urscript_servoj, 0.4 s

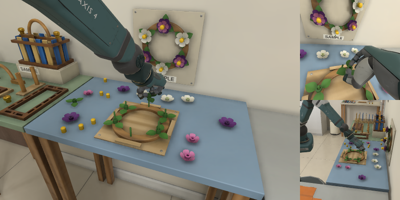R joints 34 20 113 4 34, 557 -301 76, 33 18 -93, 49 -87 1, 4, tips 18 33 106, 18 60 108, 6 44 67. Torso joints 487. Base. Camera -1 -280 407, 85 -4 -52, -4 -100 2
servoj([0.5991, 0.3483, 1.9712, 0.0777, 0.5911])
rq_move(245)
set_thumb([0.018, 0.033, 0.106])
set_index([0.018, 0.060, 0.108])
set_middle([0.006, 0.044, 0.067])
set_torso([0.487])
set_base([0.000, 0.000, 0.0000])

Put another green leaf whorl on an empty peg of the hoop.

servoj([0.5808, 0.4033, 1.8958, 0.1029, 0.5929])
rq_move(253)
set_thumb([0.018, 0.035, 0.105])
set_index([0.018, 0.057, 0.106])
set_base([0.000, 0.000, 0.0003])
